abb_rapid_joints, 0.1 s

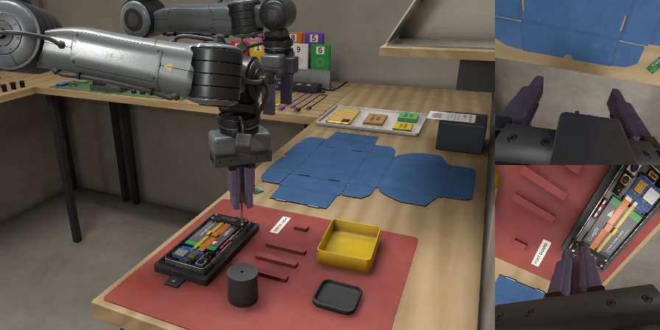R joints 17 8 -25 73 -72 -75 -38, 423 -114 71, 0 0 -100, -74 -67 0, 12. L joints -17 -1 2 115 1 -97 -3, 330 260 140, 0 0 -100, 0 -100 0, 94. Torso joints 707. Base. Camera 765 -754 426, -42 83 -37, 89 45 -2
T_ROB_R: MoveAbsJ [16.6,8.2,-24.7,73.2,-72.4,-75.1,-38.5], vmax, fine, tool0;
T_ROB_R: g_MoveTo 11.9;
T_ROB_L: MoveAbsJ [-17.4,-0.7,2.4,114.5,0.6,-97.1,-3.2], vmax, fine, tool0;
T_ROB_L: g_MoveTo 94.0;
Set_torso [707.2];
Set_base [0.0,0.0,0.0];

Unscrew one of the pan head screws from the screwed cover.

T_ROB_R: MoveAbsJ [21.7,12.6,-35.0,72.1,-75.2,-66.9,-56.0], vmax, fine, tool0;
T_ROB_R: g_MoveTo 0.2;
T_ROB_L: MoveAbsJ [-17.5,-0.7,2.5,114.6,0.6,-97.2,-3.2], vmax, fine, tool0;
Set_base [0.0,0.1,0.0];
